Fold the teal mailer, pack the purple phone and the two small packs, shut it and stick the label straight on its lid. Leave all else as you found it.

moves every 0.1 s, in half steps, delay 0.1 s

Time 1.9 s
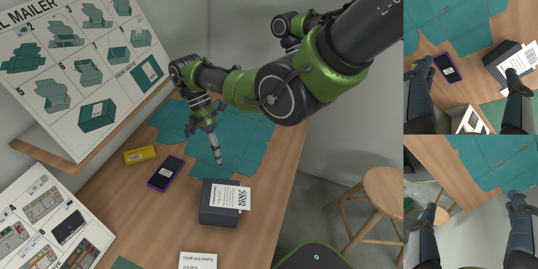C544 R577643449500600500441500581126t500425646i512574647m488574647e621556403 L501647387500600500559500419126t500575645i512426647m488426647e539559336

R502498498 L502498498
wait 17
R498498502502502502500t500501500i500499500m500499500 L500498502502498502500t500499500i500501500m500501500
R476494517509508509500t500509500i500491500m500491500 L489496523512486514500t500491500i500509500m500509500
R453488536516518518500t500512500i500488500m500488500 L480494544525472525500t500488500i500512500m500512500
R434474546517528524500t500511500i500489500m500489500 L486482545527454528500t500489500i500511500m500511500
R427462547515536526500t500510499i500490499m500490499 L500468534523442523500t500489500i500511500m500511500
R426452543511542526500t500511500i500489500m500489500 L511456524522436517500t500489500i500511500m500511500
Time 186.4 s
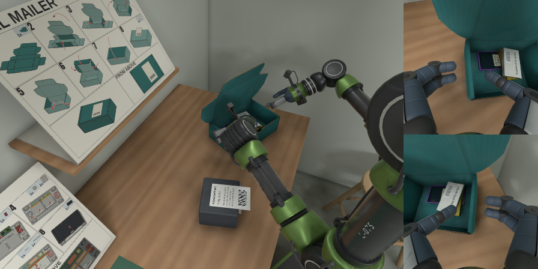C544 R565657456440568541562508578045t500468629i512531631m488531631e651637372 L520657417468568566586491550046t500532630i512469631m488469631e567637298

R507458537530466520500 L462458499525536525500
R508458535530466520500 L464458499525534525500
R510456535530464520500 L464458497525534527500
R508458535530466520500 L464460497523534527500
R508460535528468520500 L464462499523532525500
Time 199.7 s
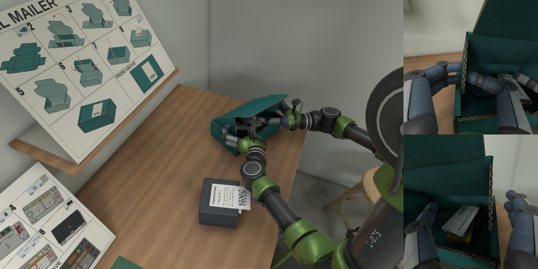C544 R558662451421504561561502579125t500428645i512571647m488570647e658637361 L526660425451502587587499549000t500495624i512480631m488479629e569637291

R533494466
R551496450
R566496444500498498500
R586496471493496489500
R602494503485492478500
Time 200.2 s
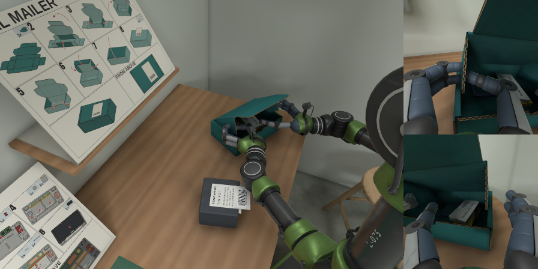C544 R567661443420505560560502580125t500428645i512570647m488570647e662636352 L526660425451502587587498549000t500495624i512480631m488479629e569637291

R613492532478490469500
R616494543474490464500
R600492551470490466500 Lt500492492i500505499m500513495
R577490558466490469500
R546486564463490473500
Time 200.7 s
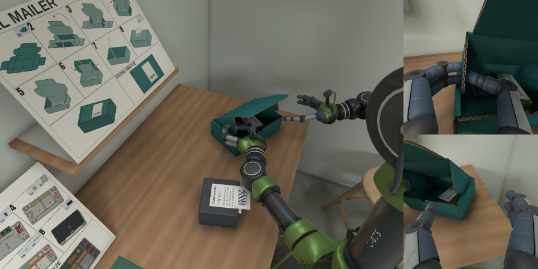C544 R588660449420531551555503584125t500428645i512570647m488570647e658636349 L526660425451502587587499549000t500495624i512480631m488479629e569637291

R523486570460488479500
R507484569458488483500
R499482572458490485500
R493480572458490485500
R489482571458490485500
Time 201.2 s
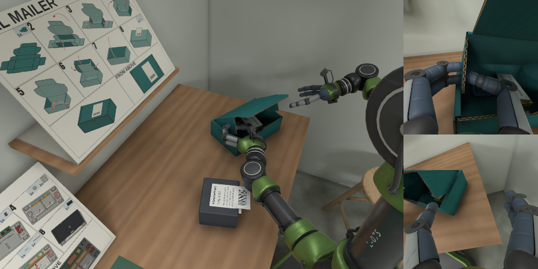C544 R592658463422554532549520585125t500428645i512570647m488570647e654637372 L526660425451503587587499549000t500495624i512480631m488479629e569637291

R487482569458490485500
R482482566460490483500
R465482556464490483500
R444486543470490482500
R418490526476486479500
